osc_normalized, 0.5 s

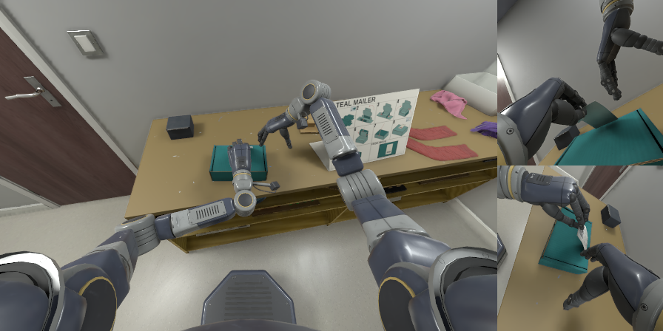R 597 -113 945, -3 -10 -99, 26 96 -10, 96, tips 15 -12 123, 21 105 125, 4 106 126, -13 106 121, -28 105 102. L 572 16 953, 88 8 -48, -47 -6 -88, 0, tips 15 -40 124, 22 -51 125, 3 -53 126, -12 -47 121, -28 -49 109. Base. Head -1 51. Camera 111 -2 1413, 63 -1 -78, -1 -100 0

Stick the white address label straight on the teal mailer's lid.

[0.066, 0.330, -0.043, 0.000, 0.000, 0.000, -1.00, 0.000, 0.000, 0.000, 0.000, 0.000, 0.000, 0.000, 0.000, 0.000, 0.000, 0.000, 0.000, 0.000, 0.000, 0.000, -0.121, 0.001, -0.187, -0.001, 0.014, 0.000, 1.00, 0.000, 0.000, 0.000, 0.000, 0.000, 0.000, 0.000, 0.000, 0.000, 0.000, 0.000, 0.000, 0.000, 0.000, 0.000, 0.000, 0.000, 0.000, 0.000, 0.000]
